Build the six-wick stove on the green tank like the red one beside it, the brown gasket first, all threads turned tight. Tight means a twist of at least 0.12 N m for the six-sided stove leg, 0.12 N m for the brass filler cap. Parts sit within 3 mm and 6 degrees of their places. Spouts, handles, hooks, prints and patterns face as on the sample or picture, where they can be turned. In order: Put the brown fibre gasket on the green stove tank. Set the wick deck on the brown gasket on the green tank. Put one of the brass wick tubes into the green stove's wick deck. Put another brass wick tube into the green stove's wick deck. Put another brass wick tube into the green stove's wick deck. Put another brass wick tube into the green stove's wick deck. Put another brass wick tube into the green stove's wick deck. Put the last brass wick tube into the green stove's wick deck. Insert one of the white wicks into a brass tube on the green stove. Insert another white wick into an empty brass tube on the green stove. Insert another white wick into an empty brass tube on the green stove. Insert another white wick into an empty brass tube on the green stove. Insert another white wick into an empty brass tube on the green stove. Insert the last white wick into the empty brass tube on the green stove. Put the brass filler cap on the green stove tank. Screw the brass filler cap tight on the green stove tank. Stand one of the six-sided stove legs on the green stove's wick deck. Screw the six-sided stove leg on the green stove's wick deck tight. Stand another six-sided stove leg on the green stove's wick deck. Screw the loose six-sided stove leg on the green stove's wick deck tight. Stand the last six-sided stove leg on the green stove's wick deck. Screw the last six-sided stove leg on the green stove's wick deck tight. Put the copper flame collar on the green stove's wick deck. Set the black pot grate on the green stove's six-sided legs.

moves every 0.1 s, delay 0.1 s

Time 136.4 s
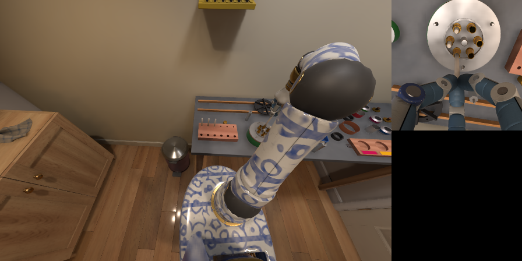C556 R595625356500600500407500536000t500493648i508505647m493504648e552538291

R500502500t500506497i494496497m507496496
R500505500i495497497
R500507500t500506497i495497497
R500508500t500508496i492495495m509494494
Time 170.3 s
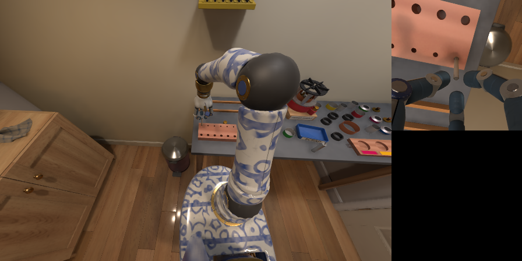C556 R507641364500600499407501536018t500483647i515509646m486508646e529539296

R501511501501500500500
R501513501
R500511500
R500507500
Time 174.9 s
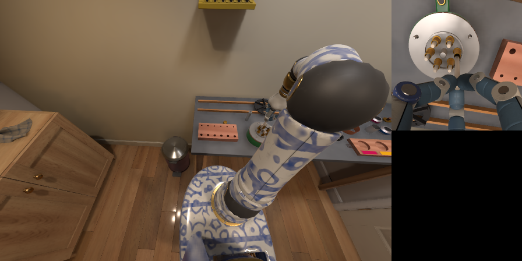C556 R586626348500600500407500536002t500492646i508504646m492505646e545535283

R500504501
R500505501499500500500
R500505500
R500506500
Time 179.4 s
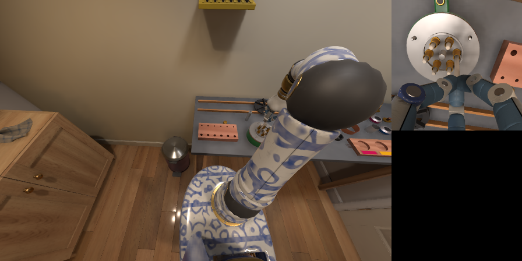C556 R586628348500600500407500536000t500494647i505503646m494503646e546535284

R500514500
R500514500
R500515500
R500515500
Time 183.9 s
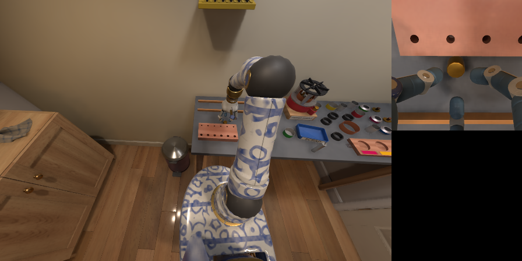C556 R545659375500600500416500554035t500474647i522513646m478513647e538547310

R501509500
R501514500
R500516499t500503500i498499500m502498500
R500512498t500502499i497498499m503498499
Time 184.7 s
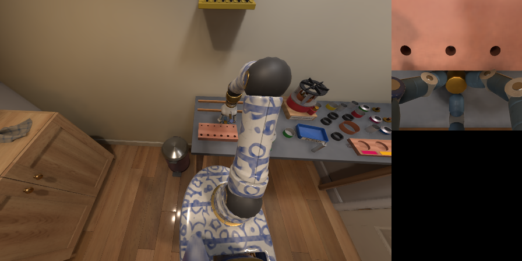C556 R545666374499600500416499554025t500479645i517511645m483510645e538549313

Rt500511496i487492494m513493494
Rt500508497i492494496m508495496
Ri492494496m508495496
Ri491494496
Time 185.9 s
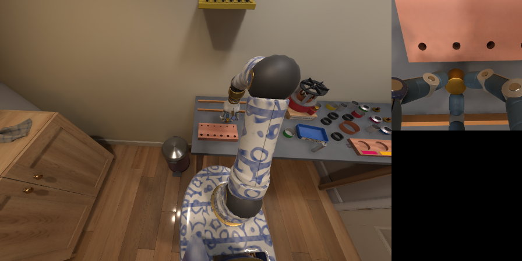C556 R547656372500600501418499558019t500481645i515509645m486508644e538545308

R535473467499516500500t500512494i487491492m513492493
R538478464499518500500t500513494i486491491m513492492
R540482463499519500500
R540484462499519500500
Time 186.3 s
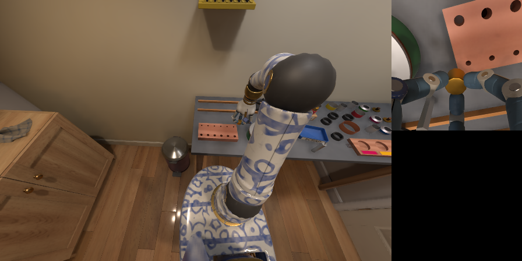C556 R562645359500600501434499575018t500482645i514509644m486508644e541538294

R540486462499519500500
R540486463499519499500
R540487463499519499500
R540490464499518500500
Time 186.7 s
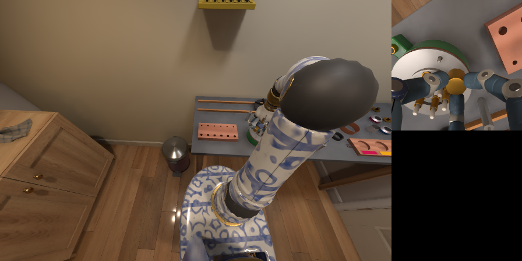C556 R579639343500600501457499590018t500482645i514509644m486508644e543535283

R538497466500517500500
R533507470499515499500
R524517477499511499500
R515523486499507499500
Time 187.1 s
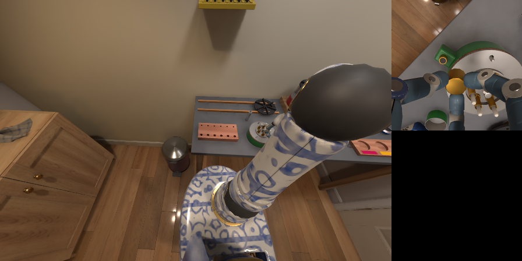C556 R594640329500600500480500598018t500482645i514509644m486508644e545534279

R508521494500504500500
R503514498
hold
R499502500
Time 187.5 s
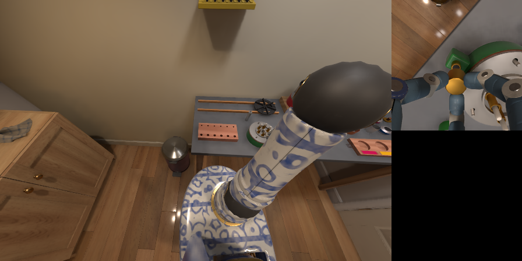C556 R597647327500600500485500599018t500482645i514509644m486508644e548535283

hold
R500500500
hold
R500502500
R500504500
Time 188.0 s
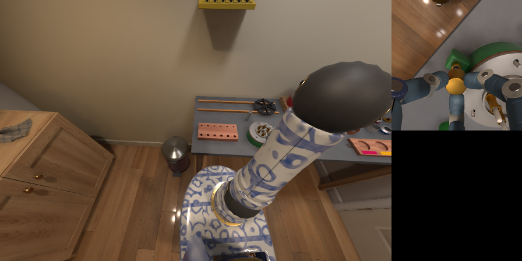C556 R596647327500600500484500599018t500482645i514509644m486508644e548535283

R500506500m513491493
R501506500
R501505500i487490493
R500505500
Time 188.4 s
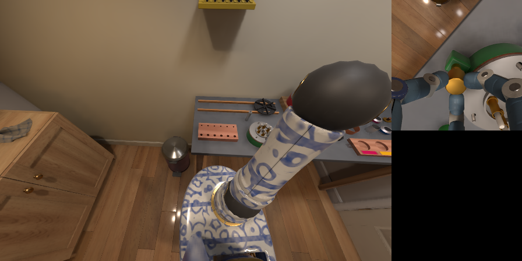C556 R597650327500600500485500599018t500481645i514509644m486508644e549536284

R500505500
R500506500t500509496i491493495m508494495
R500506500t500508496i493494495m507495496
R500506500
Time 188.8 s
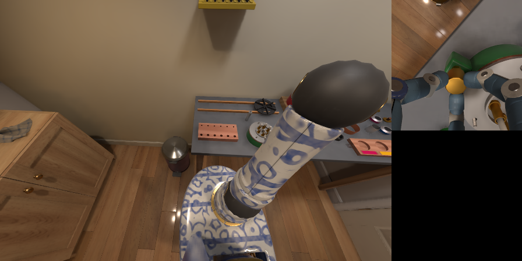C556 R597652327500600500484500599018t500481645i515508645m487508644e550536286

R500505500
R500504500
R500504500
R500503500
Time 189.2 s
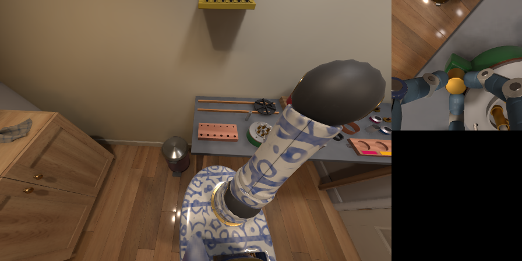C556 R597655327500600500485500599019t500481645i515508644m486508644e550537287

hold
Rt500509496i491493495m508493495
Rt500510495i489492494m510492493
Rt500511495i488492493m512491493
Rt500505498i494496497m506496497
Rt500499500i501500500m500500501
R500498499t500499500i500499500
R500494499t500501500i500499500
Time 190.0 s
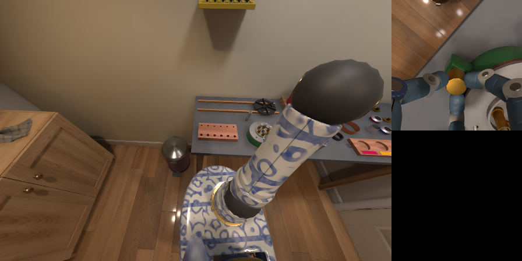C556 R597655327500600500484500599019t500481645i515509644m486509645e551537288

R499491499500498500500t500501500m501499499
R500489500500496499500t500497502i503502502m498501501
R500491500499486499500t500501502m498501501
R500496500499474500500
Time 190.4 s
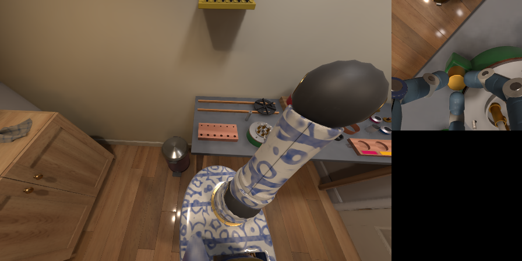C556 R597652327501600500482500598020t500481645i516509645m486509645e549536285

R500499500500462500500t500504500
R500500501500454500500t500507497i491495496m508495496
R500500500500450500500t500518490i475486485m524486485
R501500500499449500500t500501500i496498500m503498500
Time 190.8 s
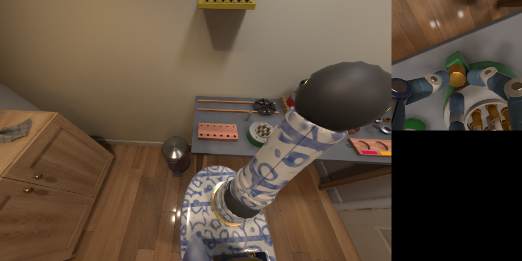C556 R597651327500600500436500577021t500484646i518510646m484509646e550536284

R501499500499448499500m495502503
R500500500500448500500t500496503i505503504m496503504
R500500500500450500500t500497502i503501503m496503503
R500500500500452500500t500507497i490494495m510495495
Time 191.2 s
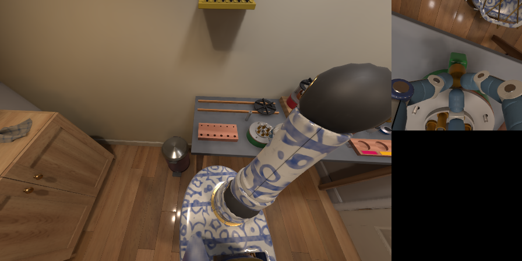C556 R597651326500600500401500512011t500486646i512507645m489506645e552536283

R500500500500460500500t500499501i501500501m499501501
R500502500500472500500m498501501
R500504500500484500500
R500506500
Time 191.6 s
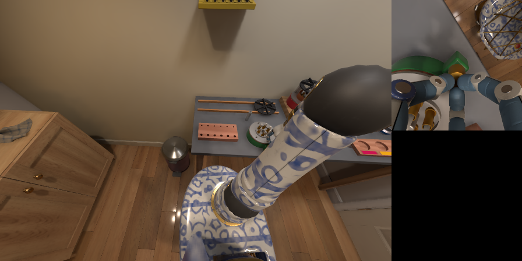C556 R597651327500600500410500457008t500487646i510506645m490506645e553536282

R500505500500501500500
R500503500500505500500
R500503500500515500500
R500503500500528500500i500501501m499500501
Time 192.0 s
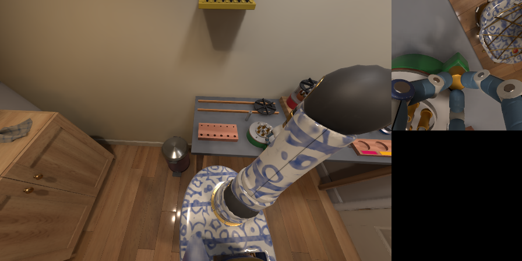C556 R597653327500600500411500454012t500486646i513507646m488507646e553536283

R500503500500542500500t500499500m498500501
R500503500500552500500i500502501
R500503500500558500500
R500503500500559500500i501502501m498500502
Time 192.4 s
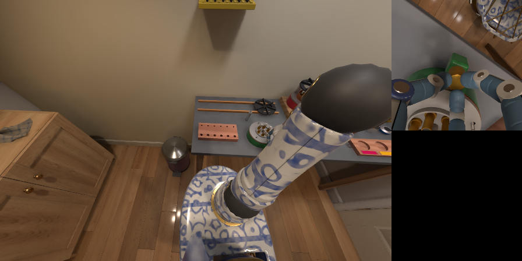C556 R597653327500600500400500506013t500485646i512506646m488507646e552536284

R500503500501559500500
R500503501501560500500i501502501
R500503500500560500500e494502510
R500503500500560501500
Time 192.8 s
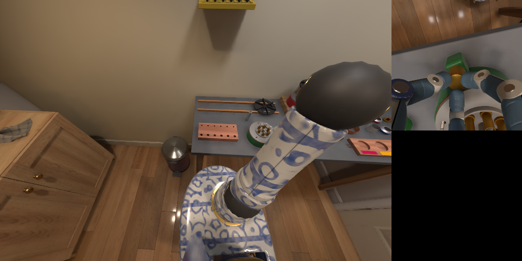C556 R597653327501600500438500579013t500485646i513507646m488507646e551536285

R500504500500559501500m497501501
R500504500500559500500
R500503500500560500500i501502501m496502502
R500503500500560501500t500501500
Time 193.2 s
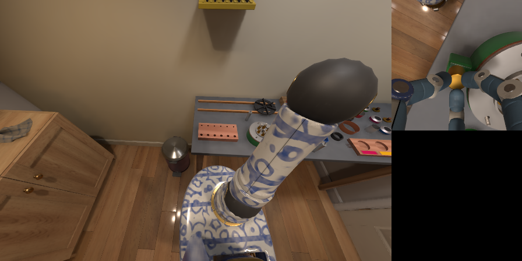C556 R597653327501600500519500598013t500485646i513507646m488507646e548537288

R500503500500560501500m496502502
R500503500500559500500i501502501
R499503500500559500500
R499503500501559501500i500501501m495502503
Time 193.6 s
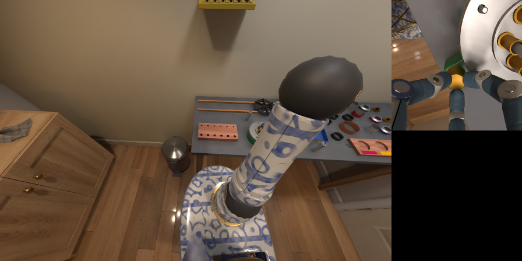C556 R597653327501600500586500551014t500485647i514509647m488507646e546537291

R499503500501560501500i499499500
R499504500500560500500i499498499m495502503e490505515
R499504500500559500500e488506516
R499504500500559500500m494502503
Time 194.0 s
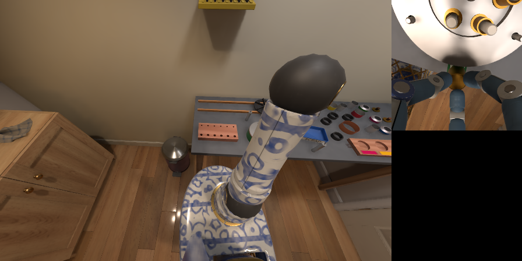C556 R597653327501600500595499469014t500485647i514509648m488507646e542538295

R499504500501560501500
R499504501501560501500i499499499m493501503
R500504501500560500500
R499504501500559500500m492501504
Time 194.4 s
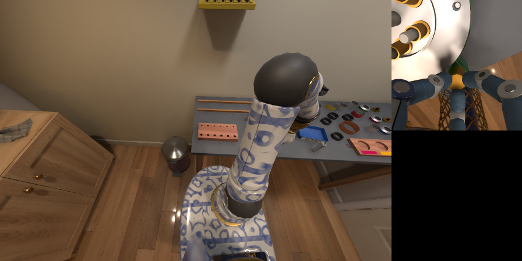C556 R597653327500600500539500408013t500485647i514508647m489508646e538541300

R499504501500559500500
R499504500500559500500i499499500
R500504501500555500500m492502504
R500504501500547500500
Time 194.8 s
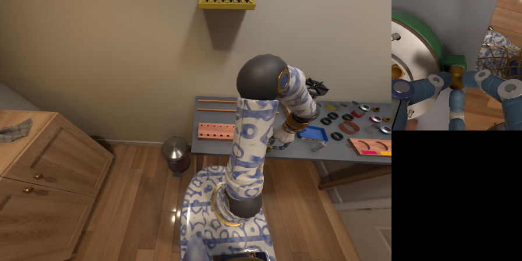C556 R597653326500600499457500410013t500485647i513507646m488507646e531545308

R500504501500533500500m491502504
R499504501500520500500i499499500
R499504501500510500500
Rm491503504
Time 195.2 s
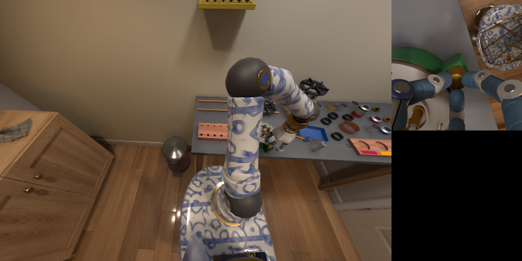C556 R597653327500600500419500441013t500485647i513507647m488507646e528549314

hold
Rm490503504
R500500501500500500500
hold
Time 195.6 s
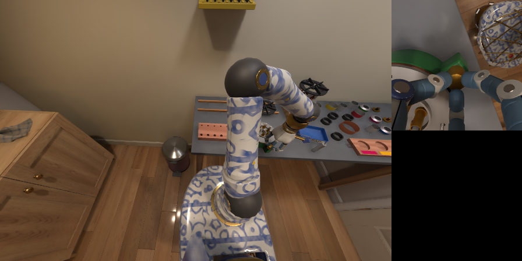C556 R597653327500600500417500444014t500485647i513507647m487507647e528550314

Rm500501500
Rm506499497
Rt500499500m507498497
R500500500m505498498
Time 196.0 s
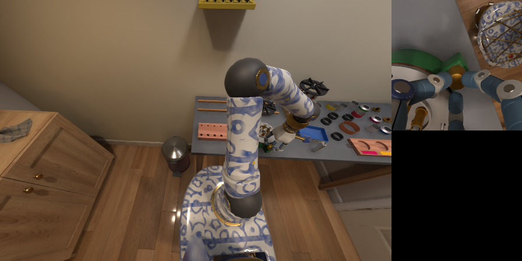C556 R597653326500600500417500444016t500485647i513507647m483509648e527550314

Rm503499499
Ri499500499
Rt500501500
Rt500498500i501501499m498501500
Ri502502499
Ri503502500
Rm499501500
